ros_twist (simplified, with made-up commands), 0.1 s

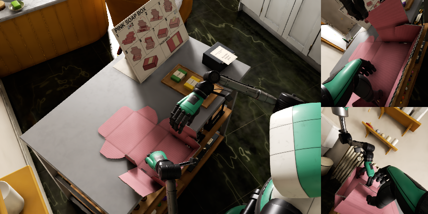R 501 -94 884, 3 47 -88, 5 88 47, 50, tips 15 14 124, 21 80 126, 4 80 125, -12 80 122, -27 82 109. L 507 54 757, 5 4 -100, -84 54 -2, 58, tips 15 -10 124, 21 -83 125, 4 -83 125, -12 -83 122, -27 -85 109. Base. Camera 172 475 1904, 36 -47 -81, -80 -60 -1

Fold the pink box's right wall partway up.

right_twist: {linear: {x: 0.002, y: 0.087, z: -0.023}, angular: {x: -0.15, y: 0.02, z: 0.02}}
right_gripper: {position: 0.050}
right_thumb: {thumb_x: 0.000, thumb_y: 0.000, thumb_z: 0.000}
right_index: {index_x: 0.000, index_y: 0.000, index_z: 0.000}
right_middle: {middle_x: 0.000, middle_y: 0.000, middle_z: 0.000}
right_ring: {ring_x: 0.000, ring_y: 0.000, ring_z: 0.000}
right_little: {little_x: 0.000, little_y: 0.000, little_z: 0.000}
left_twist: {linear: {x: 0.000, y: 0.000, z: 0.000}, angular: {x: 0.00, y: 0.00, z: 0.00}}
left_gripper: {position: 0.043}
left_thumb: {thumb_x: 0.000, thumb_y: 0.000, thumb_z: 0.000}
left_index: {index_x: 0.000, index_y: 0.000, index_z: 0.000}
left_middle: {middle_x: 0.000, middle_y: 0.000, middle_z: 0.000}
left_ring: {ring_x: 0.000, ring_y: 0.000, ring_z: 0.000}
left_little: {little_x: 0.000, little_y: 0.000, little_z: 0.000}
cmd_vel: {linear: {x: 0.000, y: 0.000}, angular: {z: 0.00}}
